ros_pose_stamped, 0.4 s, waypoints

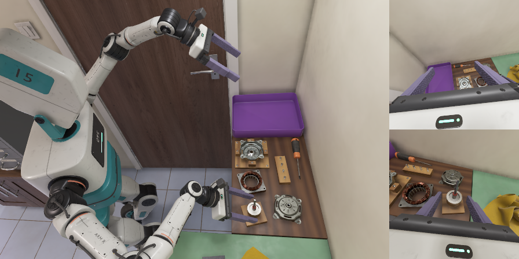R 614 -312 69, 75 -19 -63, -25 -97 0, 80. L 688 23 467, 71 -29 -65, -38 -92 0, 128. Base. Camera 451 -648 970, 5 66 -75, 96 -24 -15
right_pose: {position: {x: 0.6143, y: -0.3121, z: 0.0689}, orientation: {x: 0.895, y: -0.113, z: 0.427, w: 0.053}}
right_gripper: {position: 0.0800}
left_pose: {position: {x: 0.6880, y: 0.0233, z: 0.4672}, orientation: {x: 0.890, y: -0.176, z: 0.413, w: 0.082}}
left_gripper: {position: 0.1280}
base: {forward: 0.0000, left: 0.0000, turn_left: 0.000}

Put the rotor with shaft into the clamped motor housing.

right_pose: {position: {x: 0.6245, y: -0.3149, z: 0.0616}, orientation: {x: 0.895, y: -0.113, z: 0.428, w: 0.053}}
left_pose: {position: {x: 0.6880, y: 0.0232, z: 0.4671}, orientation: {x: 0.890, y: -0.176, z: 0.413, w: 0.082}}
